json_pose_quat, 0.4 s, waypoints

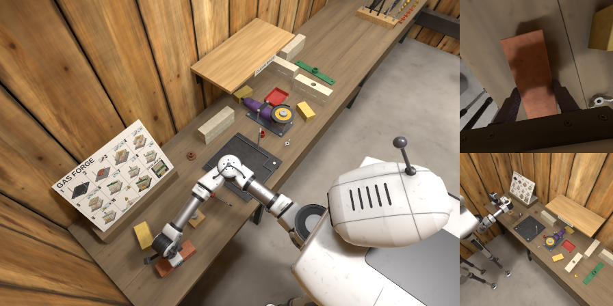R 614 339 53, 0 -1 -100, 98 -19 0, 56. Base. Camera 275 363 1252, 35 -40 -85, -77 -63 -1
{"arm": {"position": [0.614, 0.339, 0.053], "rotation": [0.003, 0.772, 0.636, -0.004], "gripper": 0.056}, "base": [0.000, 0.000, 0.000]}

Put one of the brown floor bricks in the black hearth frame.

{"arm": {"position": [0.572, 0.214, 0.102], "rotation": [-0.016, 0.860, 0.506, -0.058], "gripper": 0.043}}
